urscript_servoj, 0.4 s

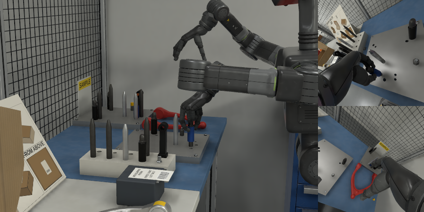R joints 102 60 -60 114 -101 100 -131, 453 -275 315, 0 0 -100, 100 -1 0, 96, tips 15 -12 123, 21 106 124, 4 106 125, -13 107 122, -28 104 102. L joints 98 4 -97 107 66 -110 135, 406 -25 96, 0 0 -100, -82 -57 0, 16, tips 15 -30 124, 25 -61 125, 6 -61 125, -10 -42 56, -22 -42 51. Torso joints 255. Base. Camera 157 1599 562, 21 -95 -23, -98 -22 0
servoj([1.7849, 1.0540, -1.0439, 1.9856, -1.7661, 1.7388, -2.2828]) # right
rq_move(0) # right
set_thumb([0.015, -0.012, 0.123]) # right
set_index([0.021, 0.106, 0.124]) # right
set_middle([0.004, 0.106, 0.125]) # right
set_ring([-0.013, 0.107, 0.122]) # right
set_little([-0.028, 0.104, 0.102]) # right
servoj([1.7108, 0.0685, -1.6934, 1.8750, 1.1545, -1.9154, 2.3594]) # left
rq_move(212) # left
set_thumb([0.015, -0.030, 0.124]) # left
set_index([0.025, -0.061, 0.125]) # left
set_middle([0.006, -0.061, 0.125]) # left
set_ring([-0.010, -0.042, 0.056]) # left
set_little([-0.022, -0.042, 0.051]) # left
set_torso([0.255])
set_base([0.000, 0.000, 0.0000])

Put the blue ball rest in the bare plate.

servoj([1.7424, 0.0628, -1.7733, 1.8947, 1.1581, -1.8419, 2.4202]) # left
rq_move(251) # left
set_thumb([0.018, -0.050, 0.117]) # left
set_index([0.022, -0.050, 0.121]) # left
set_middle([0.006, -0.052, 0.120]) # left
set_ring([-0.011, -0.042, 0.056]) # left
set_base([0.000, 0.000, 0.0001])
